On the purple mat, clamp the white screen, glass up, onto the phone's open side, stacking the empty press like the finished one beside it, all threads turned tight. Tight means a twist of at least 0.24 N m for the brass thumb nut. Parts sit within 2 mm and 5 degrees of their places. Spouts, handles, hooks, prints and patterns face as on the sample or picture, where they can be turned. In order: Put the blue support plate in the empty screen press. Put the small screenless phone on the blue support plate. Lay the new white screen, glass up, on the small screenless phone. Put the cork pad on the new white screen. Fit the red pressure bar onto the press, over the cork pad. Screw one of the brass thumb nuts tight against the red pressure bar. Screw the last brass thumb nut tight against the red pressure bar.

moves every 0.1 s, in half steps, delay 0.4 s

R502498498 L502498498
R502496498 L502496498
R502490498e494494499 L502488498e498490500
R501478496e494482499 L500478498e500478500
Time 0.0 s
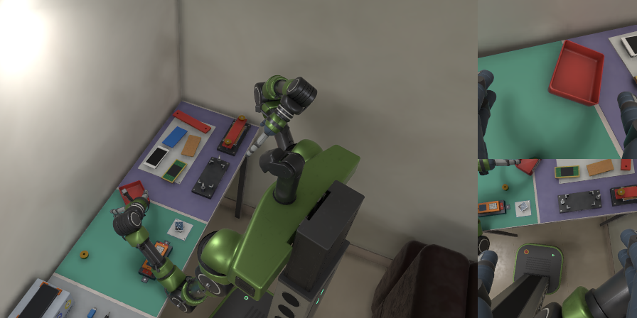C549 R539789525459590518541500591126t500425646i512574647m488574647e552797592 L422881516461569561575485564126t500575645i512426647m488426647e485900432

R501466496e494468499 L500464498e500464500
R501454496e494456499 L500454498e500452500
R502442498e494446499 L502442498e498444502
R502430498e493436497 L502430498e495440505
R502430498e493436497 L502430498e493438505
R502434498e494438499 L502434498e494440503
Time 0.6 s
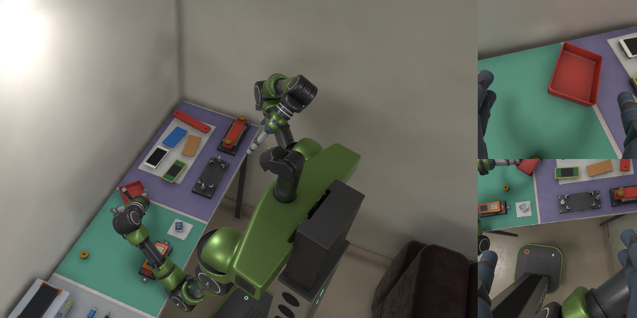C549 R539786525460590518541500591126t500425646i512574647m488574647e552794592 L422878516461569561575485564126t500575645i512426647m488426647e485897432

R502438498e494444499 L500438498e498442502
R501440496e494444499 L500438498e498442500
R501440496e494444499 L500438498e498440502
R501442496e494446499 L502442498e500440500
R502440498e494444499 L502440498e500440500
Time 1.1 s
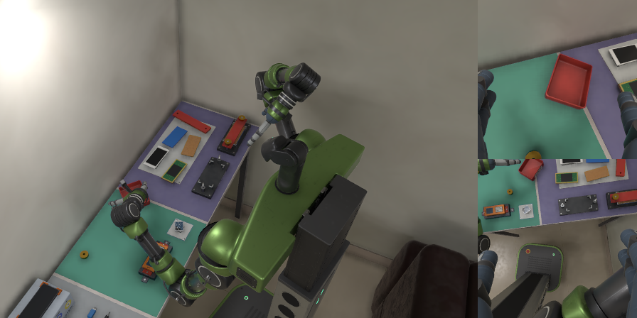C549 R539774525460590518541500591126t500425646i512574647m488574647e552782592 L422866516461569561575485564126t500575645i512426647m488426647e485886432

R502440498e494444499 L502440498e500440500
R502438498e494442499 L500438498e498440500
R502440498e494444499 L500440498e500440500
R501440496e494444499 L500440498e500440500
R501440496e494444499 L502440498e500440500
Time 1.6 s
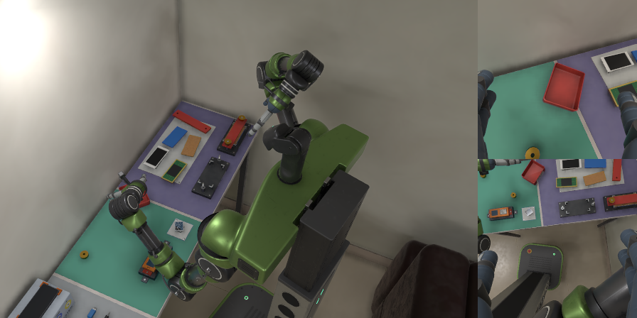C549 R539762525460590518541500591126t500425646i512574647m488574647e552768592 L422854516461569561575485564126t500575645i512426647m488426647e484872432

R501440496e494444499 L502440498e500440500
R502440498e494444499 L501438496e498440500
R502438498e494444499 L501438496e498440500
R502440498e494444499 L501438496e498440500
R501440496e494444499 L500440498e498440500
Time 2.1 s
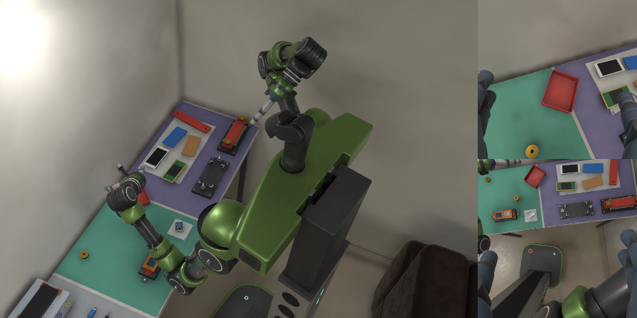C549 R539751525460590518541500591126t500425646i512574647m488574647e552759592 L422843516461569561575485564126t500575645i512426647m488426647e484863432

R501440496e494444499 L500440498e498440500
R501442496e494446499 L500442498e500442500
R501448496e494450499 L502448498e502444498
R501458496e494460501 L502458498e505448495
R502470498 L502470498e506462497
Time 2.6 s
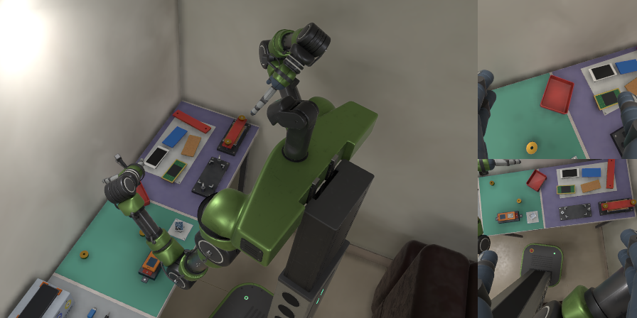C549 R539739525460590518541500591126t500425646i512574647m488574647e552748592 L422831516461569561575485564126t500575645i512426647m488426647e484851432

hold
hold
hold
R501496496
hold
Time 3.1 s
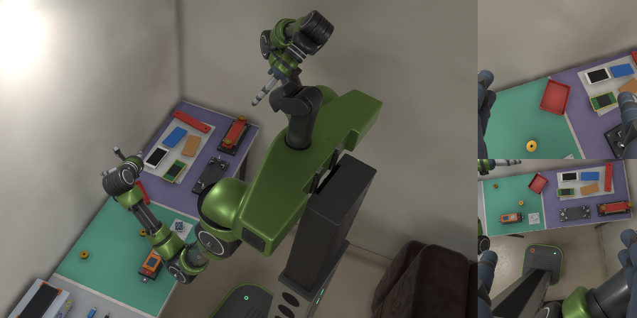C549 R539730525459590518541500591126t500425646i512574647m488574647e552738592 L422822516461569561575485564126t500575645i512426647m488426647e485841432

hold
hold
R490498499487500506500t500505500i500495500m500495500 L505502489498506512500t500495500i500505500m500505500
R472500504471500512500t500512500i500488500m500488500 L506508483494514525500t500488500i500512500m500512500
R451504521453500521500i500489500m500489500 L508518483488526544500t500488500i500512500m500512500
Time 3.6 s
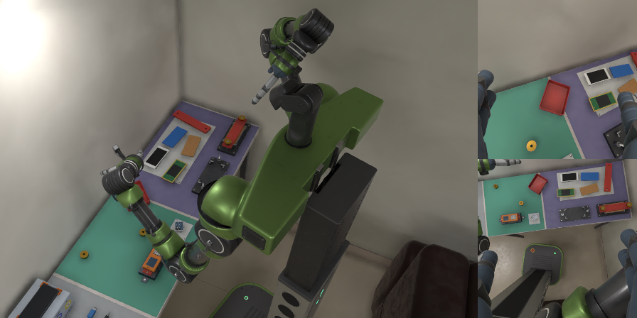C549 R539729525460590518541500591126t500425646i512574647m488574647e552737592 L422821516461569561575485564126t500575645i512426647m488426647e485840432

R433510540437502527500t500511499i500490499m500490499 L508524487484536557500t500489500i500511500m500511500
R421514556428504535500t500511499i500490499m500490499 L508528489481542565500t500489500i500511500m500511500
R417520567425506539500t500511500i500489500m500489500 L510528488481544567500t500489500i500511500m500511500
R415526571423508541500t500512500i500488500m500488500 L510526488481546567500t500489500i500511500m500511500
R415532571425512541500t500513500i500487500m500487500 L512524486481548567500t500498500i500499500m500499500
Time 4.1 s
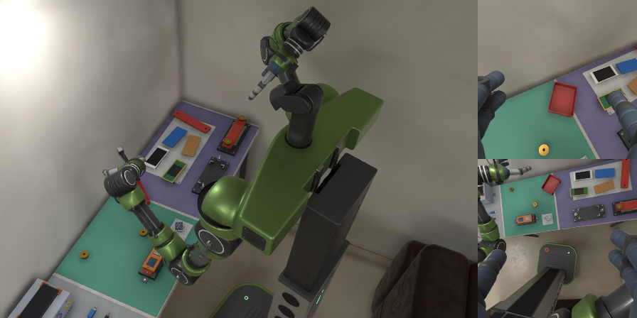C549 R532730527452588499540522589106t500438646i512561647m488561647e554753593 L423823514455564563583503556106t500562646i512439647m488439647e488841430

R415542571425516543500t500512500i500488500m500488500 L514522484481550567500t500491500i500507500m500507500
R415550569427518543500t500504500i500497500m500497500 L514520484483550567500t500498500i500503500m500503500
R414558565427520543500t500514498i500489499m500489499 L516520484483552565500t500496500
R414564559429524543500t500503500i500498500m500498500 L516520484483552563500t500496500i500503500m500503500
R414572551429528541500t500515498i500488499m500488499 L518522481481554561500t500483498i500512499m500512499
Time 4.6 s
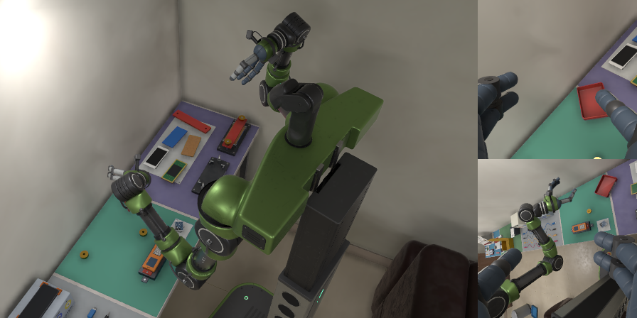C549 R517734539433566465532568566073t500455645i512545646m488545646e556789586 L424828513450552569585543530085t500551646i512449647m488449647e492842427

R417576542429530541500t500497501i500500501m500500501 L519522479481554561500t500497500i500503500m500503500
R420578532429532539500i500501500m500501500 L523524476478554560500t500504500i500499500m500499500
R425576523428534535500 L525526476478556560500
R430574518430538530500i500502500m500502500 L529528476478556558500
R438570517429540526500 L531530473476558556500
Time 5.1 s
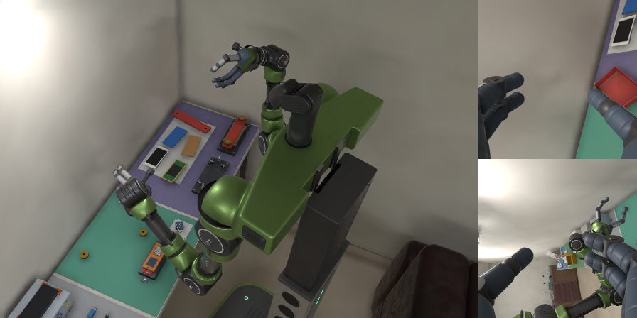C549 R499744551414522453514597521049t500468644i512534646m488534646e559826556 L427832511456540581563578496062t500538645i512459647m488459647e498844424

R446566518430540520500 L530532471475558554500
R454562521432540516500 L532534469474560554500
R461562526433540510500 L534538469471562553500
R464560529432540504500 L536540467471562551500
R467564535431538498500 L537542464469562549500
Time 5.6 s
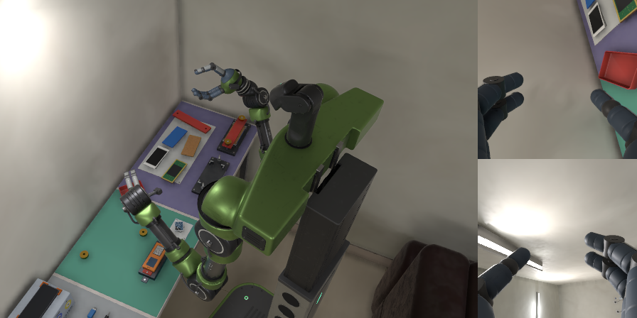C549 R484757556405483474491596473058t500462646i512537647m488537647e568844518 L432837506473539588521592466072t500545646i512456647m488456647e502845420

R467566537430538494500 L535542463468564547500
R469572537432536488500 L534542459466564547500
R467578535431532484500 L534542457466566545500
R466582531430530480500 L534544455464566544500
R466584527432528476500 L534544455464566542500
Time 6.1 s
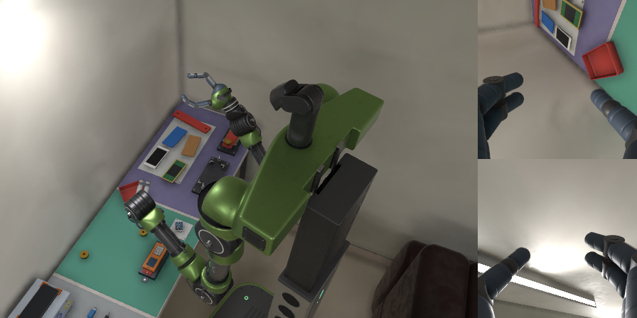C549 R476768563404474509474574438058t500462646i512537647m488537647e578846501 L439845500495550586472583451072t500545646i512456647m488456647e507845417

R469584523432526474500 L532542453462568542500
R470582516431524470500 L530540453462568542500
R473576510431522468500 L527536452461568540500
R476570503432522465500 L525534452461568538500
R482560499432520465500 L522530454461570538500
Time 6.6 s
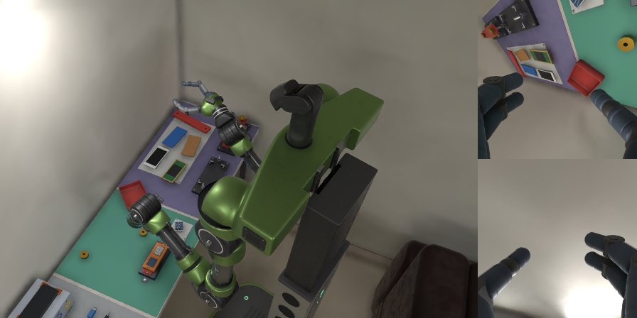C549 R470784570407496537465543417058t500462646i512537647m488537647e577846502 L446854492512570570430556456072t500545646i512456647m488456647e511846414

R487550496432520465500 L520528455461570536500
R495534495430520466500 L516522459461570536500
R501520494433520467500 L515518462461570536500
R507504493441516472500 L513514466461570536500
R511496492454512478500 L512510470460570534500
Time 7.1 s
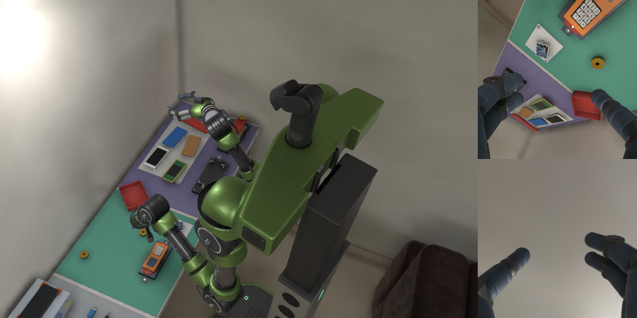C549 R464800573418537543457509410058t500462646i512537647m488537647e557843510 L451863481517591539403523489072t500545646i512456647m488456647e516846409

R511492494472508486500 L511506476466560529500
L508502483475546524500
L505500489484528514500
hold
L502500498496506503500
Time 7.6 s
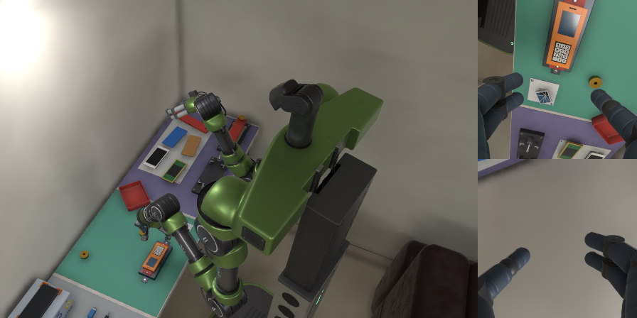C549 R465803572430564533448486416058t500462646i512537647m488537647e540837518 L453866475507599510404505527072t500545646i512456647m488456647e518845406

hold
hold
hold
hold
hold
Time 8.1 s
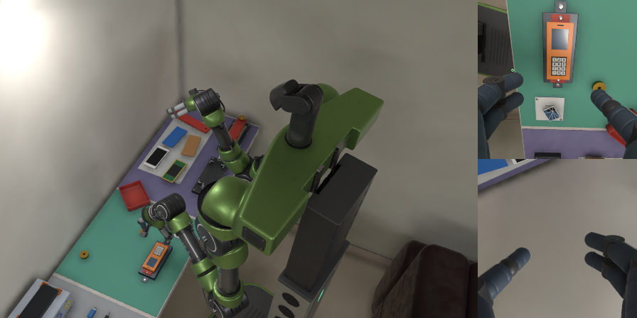C549 R465802571432567531446484417058t500462646i512537647m488537647e537835520 L454866473500600500410500543072t500545646i512456647m488456647e519845404

L504498497
R504498497
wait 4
B501498500
B503491501
B507480502
R505502505498500500500 B510469504
B514460504
R508502511 B516452505
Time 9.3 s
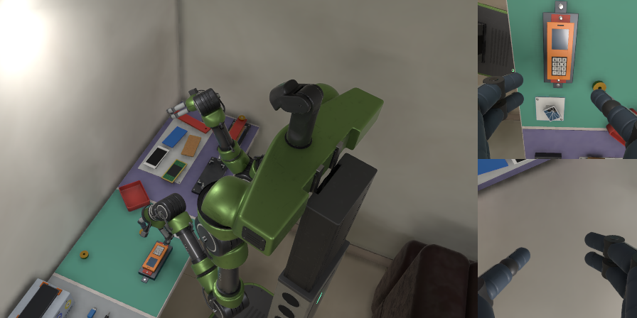C549 R466802571432567532446484417058t500462646i512537647m488537647e537835521 L454866473500600500410500543072t500545646i512456647m488456647e520845405

B519445506
R502498500 B520440507
B521437507
B522436507
B522437507
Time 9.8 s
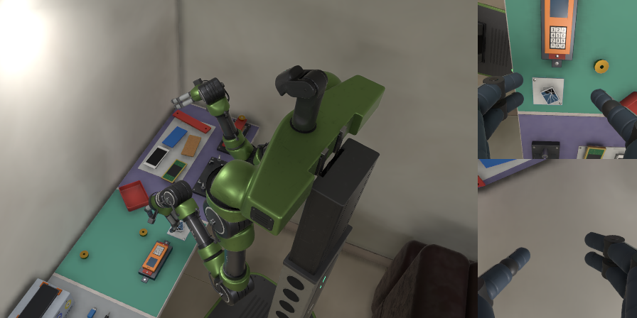C549 R470802590432567530447484417058t500462646i512537647m488537647e543835544 L460866492500600500409500541072t500545646i512456647m488456647e527845427

B521439506
B519443506
B517449505
B515456505
B512465504
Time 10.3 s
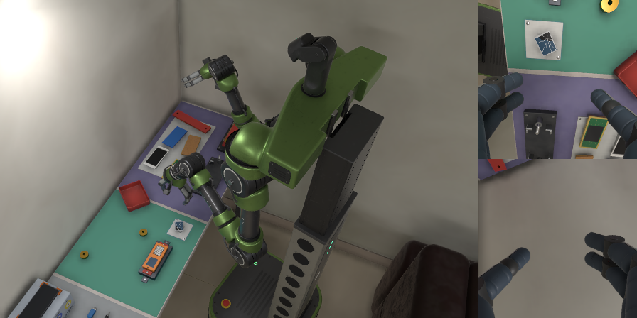C549 R476802619431567528449484415058t500462646i512537647m488537647e549835571 L468866520500600500408500539072t500545646i512456647m488456647e536845454

B509474503
B505485501
hold
hold
L494504515 B500500500
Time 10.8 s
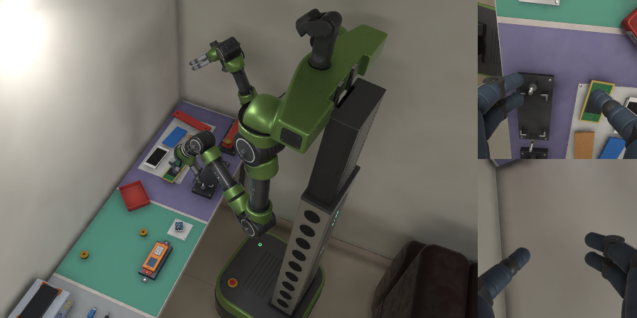C549 R481803644431567527451483414058t500462646i512537647m488537647e554835597 L475866545500600499407500537072t500545646i512456647m488456647e544845479

L488512542500502500500
L477522580
L471528605500504500500
L465532620500504500500
L462534627502506500500
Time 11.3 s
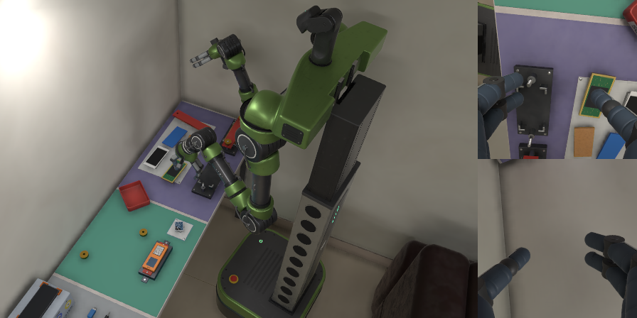C549 R481802646431567527451484414058t500462646i512537647m488537647e555835600 L475866548500600500407500537072t500545646i512456647m488456647e545845483

L460534629502506500500
L460536631
L461536633502506500500
L461536633
L461536633500506500500
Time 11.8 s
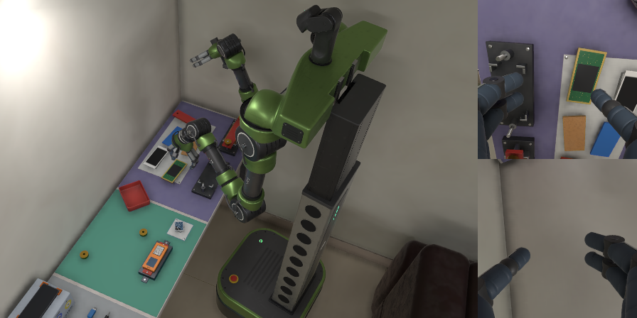C549 R481802648431567527451484414058t500462646i512537647m488537647e555835601 L469872568500600499408501540072t500545646i512456647m488456647e534846496

L461534633
L460534631502506502500
L462534629
L466538616502504500500
L472540599502504500500
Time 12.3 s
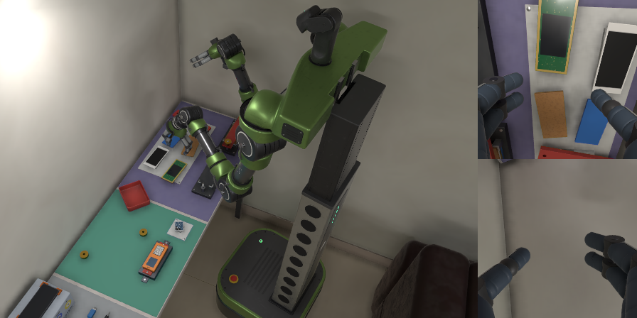C549 R481802647431567527451484414058t500462646i512537647m488537647e555835601 L461879593501600499410501543072t500545646i512456647m488456647e522841515

L479544568
L487544538
L496532515
hold
hold
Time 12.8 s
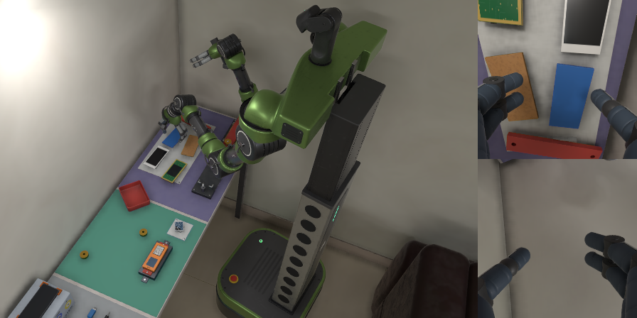C549 R481802647431567527451484414058t500462646i512537647m488537647e555835601 L453887618502600499411502545072t500545646i512456647m488456647e512831535

hold
hold
hold
hold
hold
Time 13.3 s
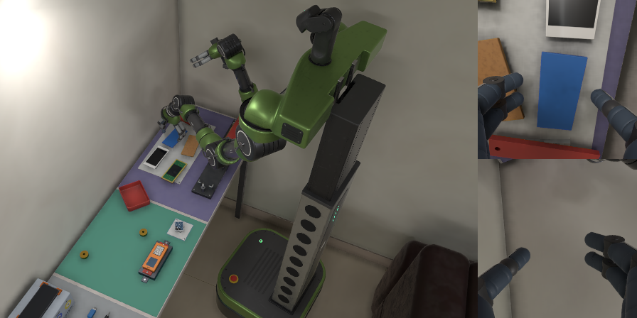C549 R481802647431567527451484414058t500462646i512537647m488537647e555835601 L452893623501600500411501546072t500545646i512456647m488456647e510828540

L499498496
hold
hold
L500498498
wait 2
L505510509500502500500
L509522521500504500500
L510536529500506500500
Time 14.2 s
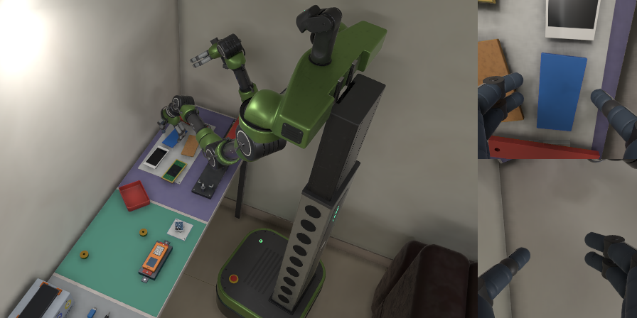C549 R481802647431567527451484414058t500462646i512537647m488537647e555835601 L451893623501600500411501546072t500545646i512456647m488456647e510828540

L510546527
L509544519
L507538509
L505524503
hold
hold
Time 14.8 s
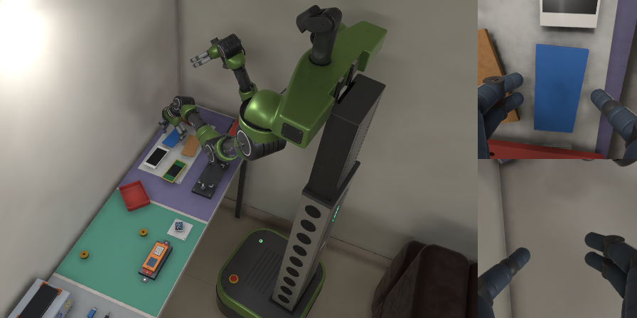C549 R481802647431567527451484414058t500462646i512537647m488537647e555835601 L452898626501600499412501548072t500545646i512456647m488456647e509825544

hold
hold
Lt500496500i500504500m500504500
Lt500488500i500512500m500512500
hold
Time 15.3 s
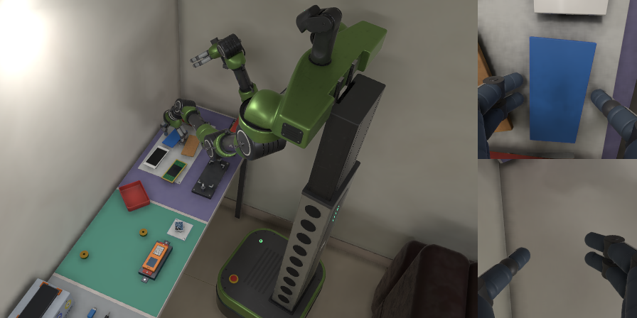C549 R481802647431567527451484414058t500462646i512537647m488537647e555835601 L453903628501600499413501549072t500545646i512456647m488456647e508822546

Lt500499500i500501500m500501500
Lt500496499i500503499m500503499
Lt500490498i500506499m500506499
L499494496t500487497i500509498m500509498
L500472498t500489498i500509499m500509499
L503446493t500488498i500511498m500511498
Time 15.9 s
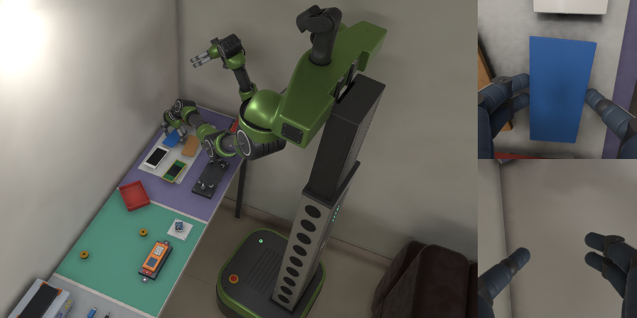C549 R481802647431567527451484414058t500462646i512537647m488537647e555835601 L453903628501600500413501549057t500538646i512464647m488464647e508822546

L515418480500498502500
L532406459500496502500
L556418429
L577442404500494500500
L591468386500494500500
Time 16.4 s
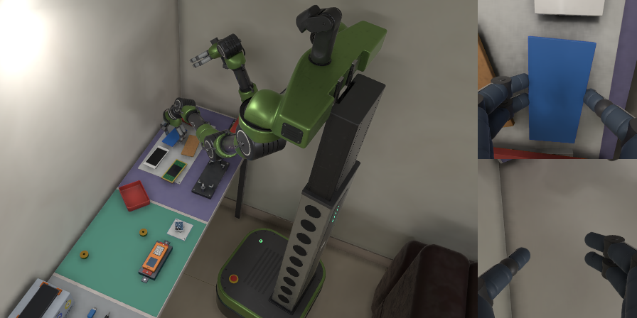C549 R481802648431567527451484414058t500462646i512537647m488537647e555835601 L453900628501600500413501548054t500535645i512464646m488464646e508823545

L597486377500492500500
L599494375498492500500
L599498375498492498500
L601500374498492498500
L599500375500492500500
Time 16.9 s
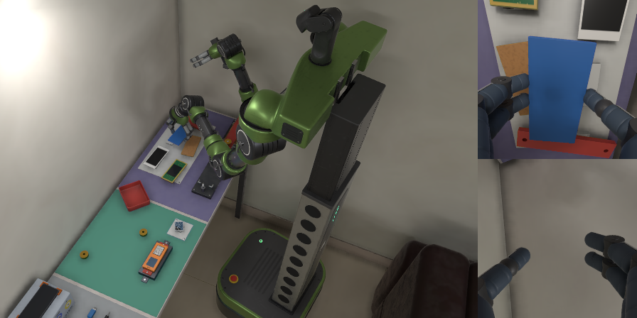C549 R481802647431567527451484414058t500462646i512537647m488537647e555835601 L463886615500600500411500546054t500535645i512464646m488464646e518836530

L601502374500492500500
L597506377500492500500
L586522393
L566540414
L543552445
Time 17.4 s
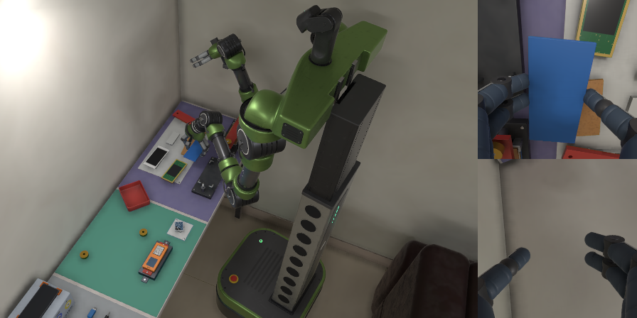C549 R481802647431567527451484414058t500462646i512537647m488537647e555835601 L484886589500600501409499541054t500535645i512464646m488464646e534845500

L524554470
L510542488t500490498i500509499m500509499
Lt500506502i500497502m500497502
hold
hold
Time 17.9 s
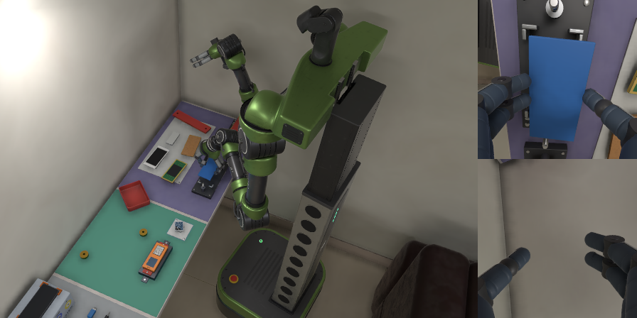C549 R481802647431567527451484414058t500462646i512537647m488537647e555835601 L498890572500600501407499538045t500530644i512469646m488469646e540845484

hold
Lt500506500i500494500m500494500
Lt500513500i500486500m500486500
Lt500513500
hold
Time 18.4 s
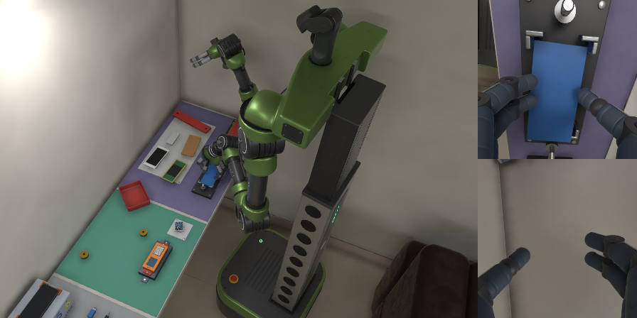C549 R481802647431567527451484414058t500462646i512537647m488537647e555835601 L499896571500600500407500538044t500531645i512470647m488470647e540845482

hold
Li500498500m500498500
L502500500504500497500
L504508501515504490500
L507516503524508482500
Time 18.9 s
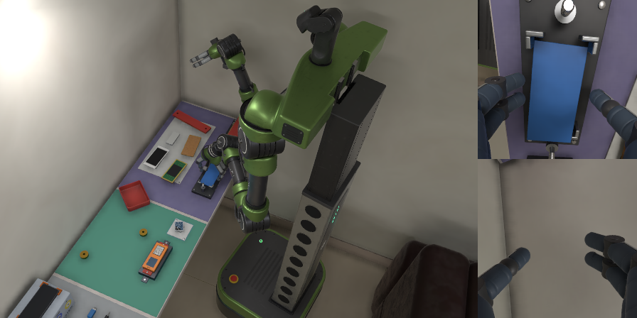C549 R481802647431567527451484414058t500462646i512537647m488537647e555835601 L499896571500600500407500538071t500545645i512457647m488457647e540845482

L507522503524508482500
L505520503518504487500
L504514501511502492500
hold
hold
hold
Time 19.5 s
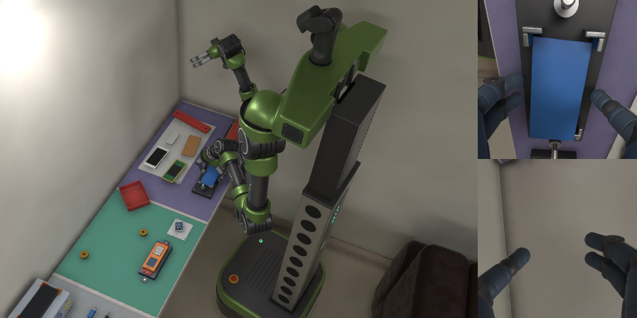C549 R481802647431567527451484414058t500462646i512537647m488537647e555835601 L500898572507599509409503541072t500545645i512456647m488456647e542845479

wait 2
Lt500498500i500501500m500501500
Lt500490500i500510500m500510500
Lt500488500i500512500m500512500
Lt500489500i500512500m500511500
Lt500497500i500501500m500502500
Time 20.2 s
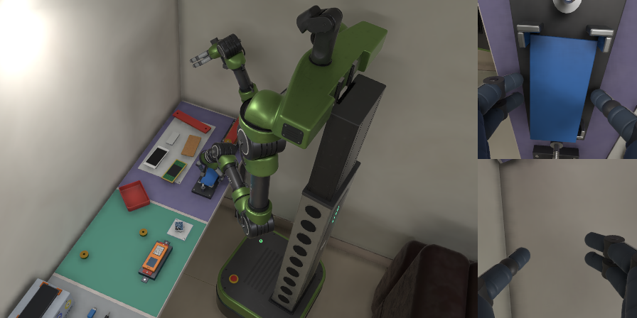C549 R481802647431567527451484414058t500462646i512537647m488537647e555835601 L500900572510599514409504542072t500545645i512456647m488456647e543844477

Lt500493499i500504499m500504499
Lt500488497i500507498m500508498
L500494500495498505500i500508498
L500486500487496510500t500487497i500510498m500511498
L500478500480494515500
L500474498476492518500t500488498
L500480498480492515500
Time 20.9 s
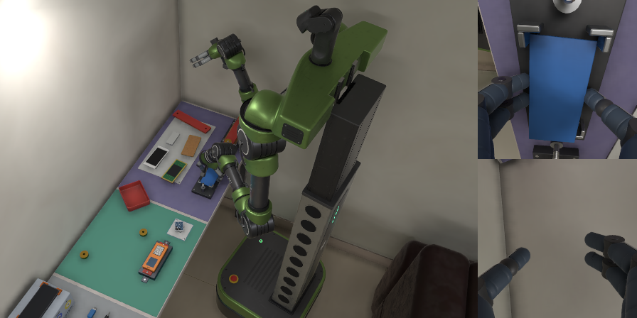C549 R481802647431567527451484414058t500462646i512537647m488537647e555835601 L500900572510599514409504542055t500536645i512464647m488464647e543844477

L500486498
hold
hold
hold
hold
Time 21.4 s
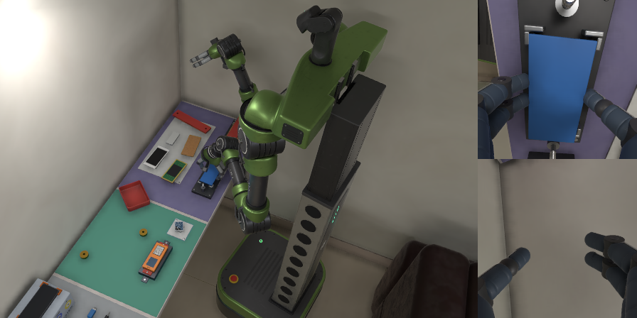C549 R481802647431567527451484414058t500462646i512537647m488537647e555835601 L499896572502600503408501538054t500535645i512464646m488464647e541845481

L500504500500500498500
L500508502499498496500
L500510502
L500510500
L500510498
L500510498
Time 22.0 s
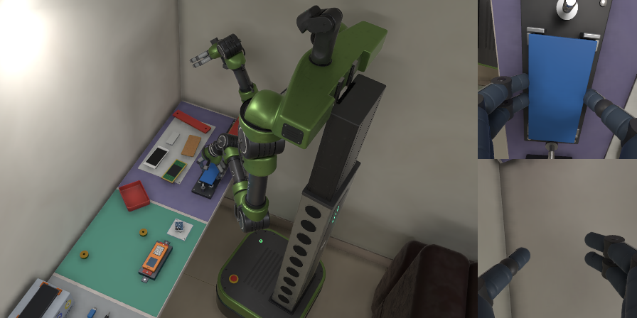C549 R481802647431567527451484414058t500462646i512537647m488537647e555835601 L499896572500600500407500537054t500535645i512464646m488464647e540845482

L502510498
L502512500
L502512500
L502512500
hold
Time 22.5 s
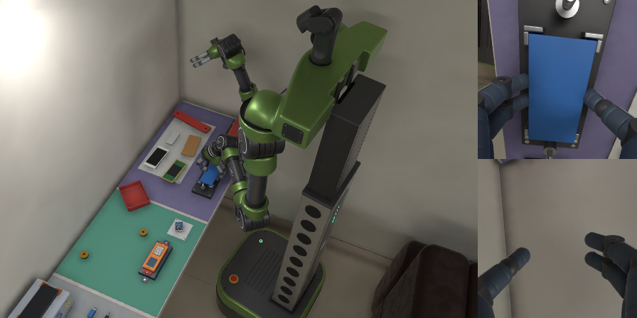C549 R481802647431567527451484414058t500462646i512537647m488537647e555835601 L499898572502600500407502536054t500535645i512464646m488464647e540845483

hold
hold
hold
hold
L502500500
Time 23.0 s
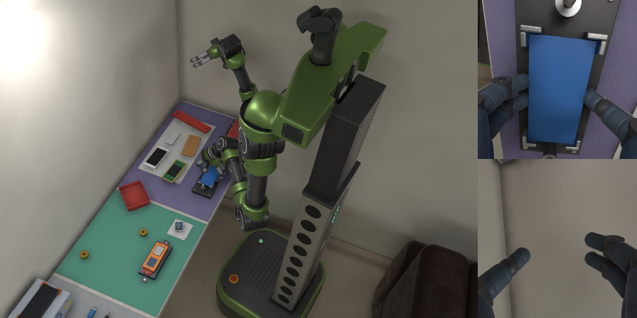C549 R481802647431567527451484414058t500462646i512537647m488537647e555835601 L499900572502600500407502536054t500535645i512464646m488464646e540845483

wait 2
Lt500494499i500505499m500506499
Lt500500501i500501500m500501500
Lt500502500i500499500m500498500
L502500500t500503500i500497500m500497500
Lt500503500i500496500m500496500
Lt500508500i500493500m500493500
Lt500509500m500495500
Lt500509500
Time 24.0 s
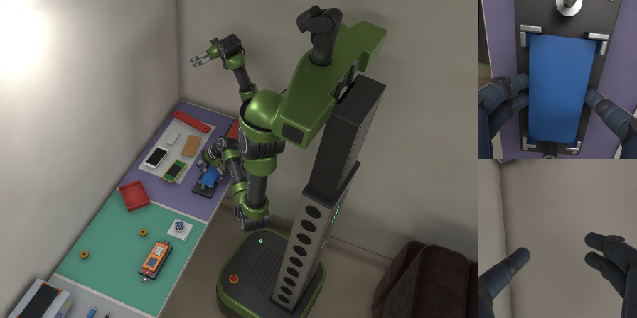C549 R481802647431567527451484414058t500462646i512537647m488537647e555835601 L499901572501600500407501536058t500538645i512463646m488462647e540845483

Lt500503500
Lt500499500
L502488500
L502468500
L492442499500502500500
